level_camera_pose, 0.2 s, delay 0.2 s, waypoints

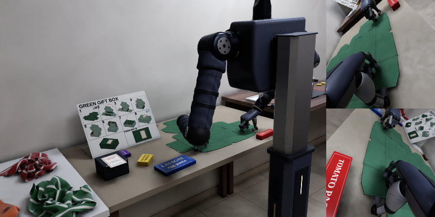R 453 654 1612, -9 100 -3, -95 -9 -31, 31, tips 16 14 108, 16 77 108, 6 44 74, -10 40 66, -21 39 60. L 163 654 1424, 6 100 8, -67 10 -74, 31, tips 16 -14 108, 16 -77 108, 6 -44 74, -10 -40 66, -22 -39 60. Base. Camera 658, -2 28 96, 100 7 0
R613664653491600497405491469031t500500500i500500500m500500500r500500500l500500500 L541664606506600508433510426031t500500500i500500500m500500500r500500500l500500500 B500500500

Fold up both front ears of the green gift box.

R614665654490599497405489470026t501505498i499500500r499500500 L540665605507599508433510426026t501495498l501500499 B500500501
